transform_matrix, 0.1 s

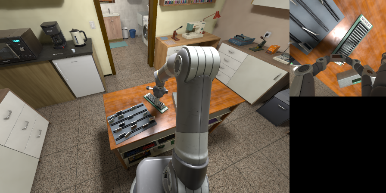R 619 -5 133, 11 -3 -99, 93 -36 11, 45, tips 0 -35 177, 30 126 156, 0 34 178, -30 126 156. Camera 19 151 832, 68 -5 -73, -7 -100 0
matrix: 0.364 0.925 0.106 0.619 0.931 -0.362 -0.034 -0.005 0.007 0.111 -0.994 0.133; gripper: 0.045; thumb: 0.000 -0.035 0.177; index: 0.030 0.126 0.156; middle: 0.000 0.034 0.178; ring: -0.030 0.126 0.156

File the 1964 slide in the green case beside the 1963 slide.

matrix: 0.617 0.782 0.089 0.633 0.787 -0.613 -0.068 -0.020 0.001 0.112 -0.994 0.129; gripper: 0.031; thumb: 0.000 -0.029 0.176; middle: 0.000 0.022 0.176
